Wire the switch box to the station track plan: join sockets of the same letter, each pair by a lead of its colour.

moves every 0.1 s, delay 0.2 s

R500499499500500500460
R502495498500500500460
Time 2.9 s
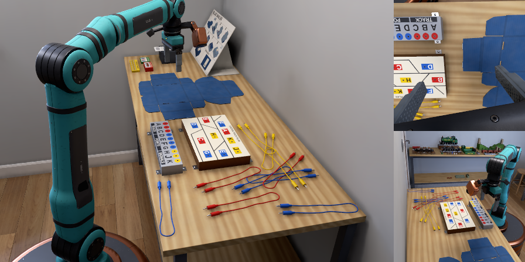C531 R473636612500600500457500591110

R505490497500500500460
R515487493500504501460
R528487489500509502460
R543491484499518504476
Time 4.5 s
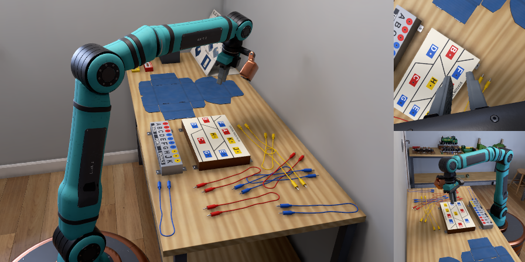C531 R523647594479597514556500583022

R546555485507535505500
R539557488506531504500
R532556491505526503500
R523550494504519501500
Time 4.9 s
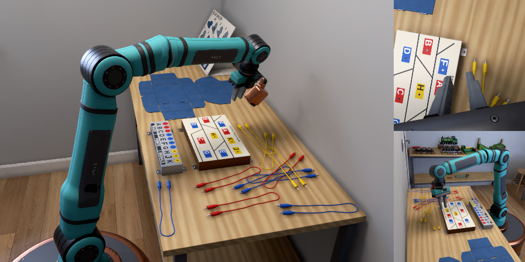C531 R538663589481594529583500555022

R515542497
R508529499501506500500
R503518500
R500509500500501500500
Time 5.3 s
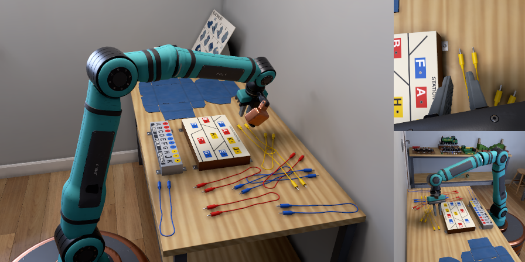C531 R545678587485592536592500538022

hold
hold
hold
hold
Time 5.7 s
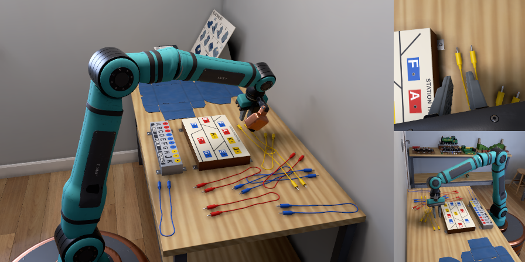C531 R546683587486592537593500536022

hold
hold
R499497499
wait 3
R499500500
R498506504
R496513508500501499500
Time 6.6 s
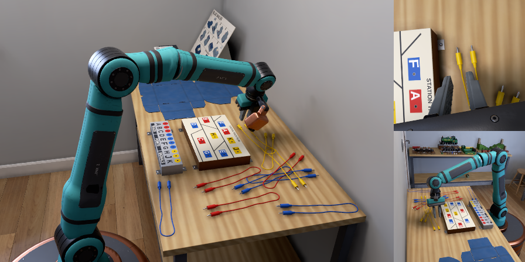C531 R546682587486592537593500536022

R494522513500502499500
R493528516
R494531516500502500500
R495530513
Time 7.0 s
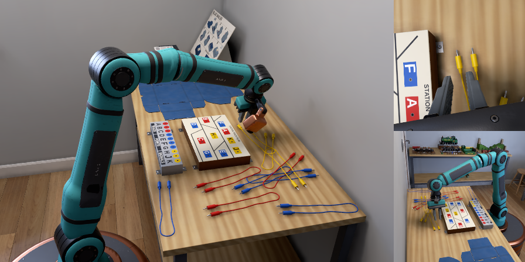C531 R545687590487592537594499535022

R496523510
R496516507
hold
R498504501
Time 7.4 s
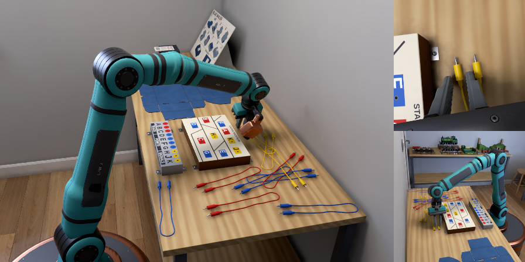C531 R543696594487592537594500534022

hold
hold
hold
hold
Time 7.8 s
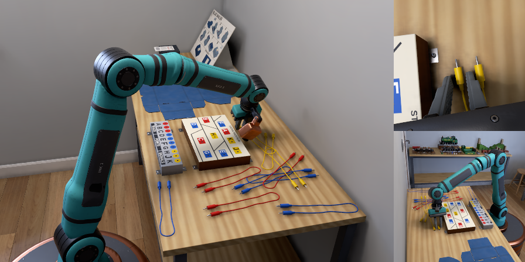C531 R543698595487592537594500534022

R500499500
R500500500
R500501500
R500502500
R500502499
R500502499
R499499499
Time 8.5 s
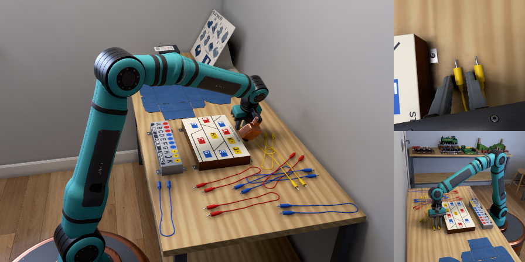C531 R543698595487592537594500534022

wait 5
R500499499499500500478
hold
hold
hold
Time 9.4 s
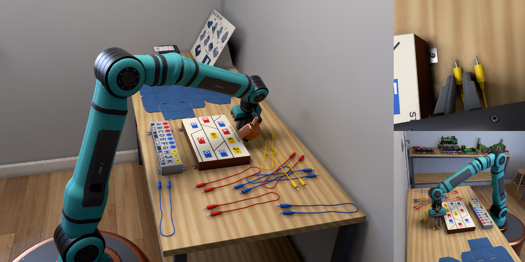C531 R543698595487592537594500534011

hold
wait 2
R499491499
R499481498
R498465494500499500500
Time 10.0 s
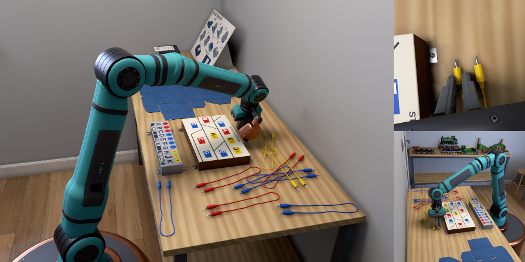C531 R543698595487592536594500534011

R496452489498497499500
R494444479492491496500
R491443470486483493500
R489451463480476489500
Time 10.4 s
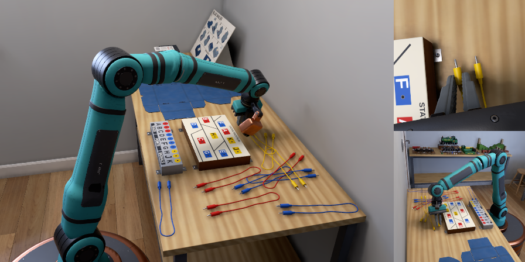C531 R543691594487593536594500535011

R489460459477472486500
R489470458476470482500
R489478458476469480500
R489483459478468477500
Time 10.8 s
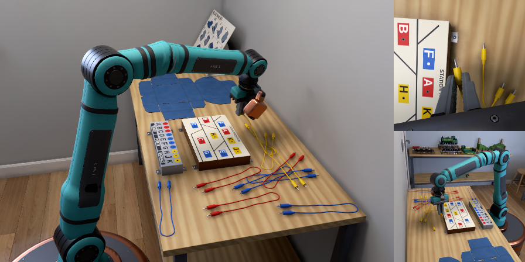C531 R540675584490598517584499554011

R490488460480468476500
R490492461482467474500
R490495462484468472500
R491500463487468471500
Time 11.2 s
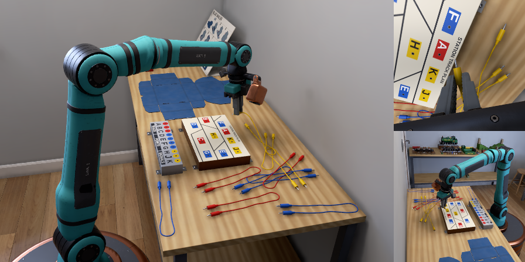C531 R537669572511599493562499578011

R492504465489469471500
R493512469492471473500
R495519473495475477500
R498525480497482483500
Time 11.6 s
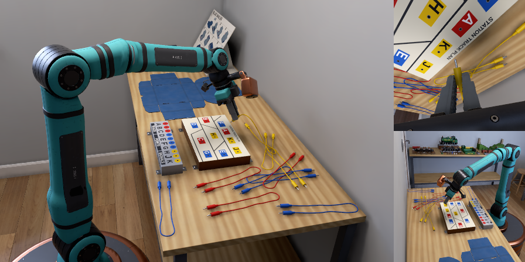C531 R534669561543589486532499595011

R500527487499489490500
R501522493
R501514497
R500506498
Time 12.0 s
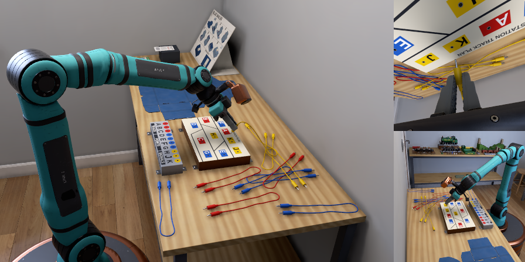C531 R533675554563578494510500599011

R499502499
hold
hold
hold
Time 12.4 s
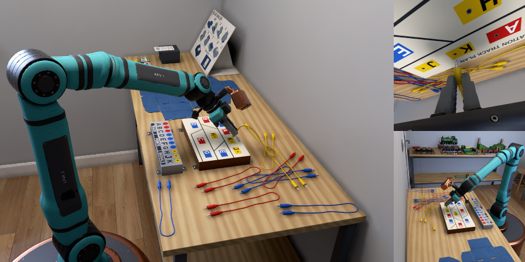C531 R533679553564577495508500600011

R500503500
R502507501499500500500
R503509501
R504508500
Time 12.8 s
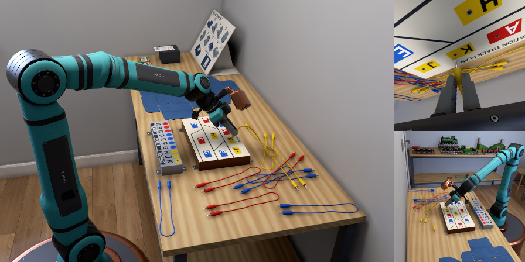C531 R533680553564577495508500600011

R503505499
R502503499
R501503499
R500504499
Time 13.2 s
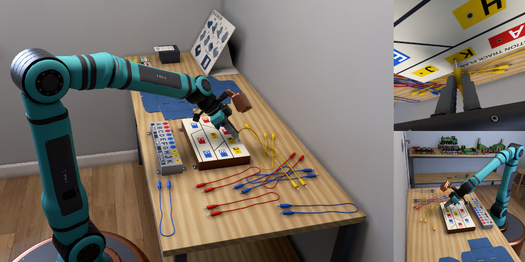C531 R535682553564577494508501600011

R497504499
R495502500
R493502500
R491502500
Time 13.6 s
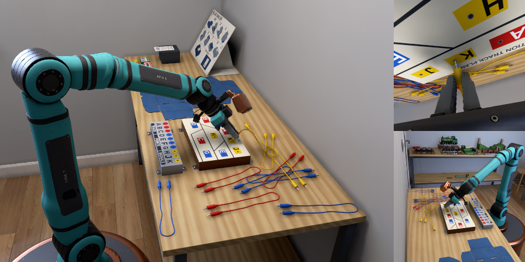C531 R535683553564577494508500600011

R490502500
R490502500
R491503500
R493504500
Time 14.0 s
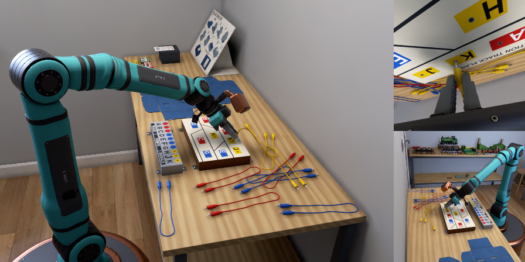C531 R534683553565576494508500600012

R494504500
R496505499
R497507499
R498510499
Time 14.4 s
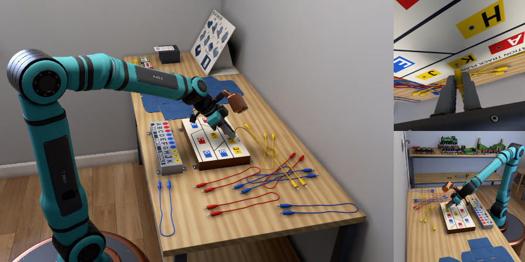C531 R532683554565576494508500600011

R499512499
R499516499
R500516500
R501515500
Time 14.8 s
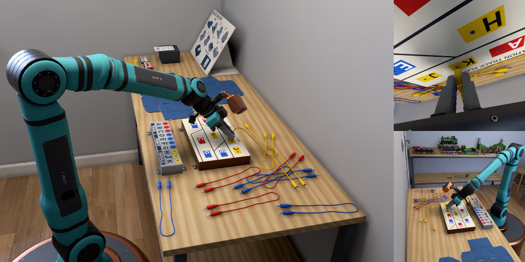C531 R531684554565576494508500600011

R501511500
hold
hold
R501506499
